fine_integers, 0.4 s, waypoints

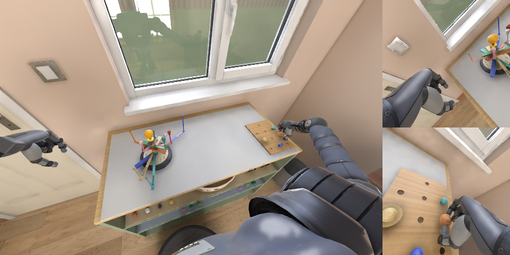R 347 -754 30, 2 -1 -100, 86 -52 2, 17, tips 17 23 107, 17 66 108, 7 43 74, -10 40 66, -21 39 60. L 501 252 270, 2 -1 -100, -94 33 -2, 20, tips 15 -22 125, 15 -72 126, 6 -43 74, -10 -40 66, -21 -39 60. Base. Head -26 46. Camera 123 -35 624, 63 -30 -72, -43 -90 0
34660,-75410,2961,27185,15368,187,1674,1693,2309,10668,1728,6628,10796,651,4338,7367,-959,3983,6618,-2142,3880,5957,50090,25202,26994,-18064,25574,-309,2006,1472,-2245,12468,1524,-7180,12606,591,-4321,7360,-968,-4026,6572,-2107,-3897,5951,0,0,0,-4487,8010

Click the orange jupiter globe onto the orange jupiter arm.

34974,-75019,4881,27186,15369,185,3,1698,3254,10419,1843,5733,10448,653,4345,6851,-955,4015,6107,-2041,4019,5557,50099,25214,26985,-18066,25575,-309,2024,1483,-2171,12471,1505,-7205,12599,581,-4338,7389,-971,-4031,6544,-2084,-3891,5955,1,-2,0,-4516,8010
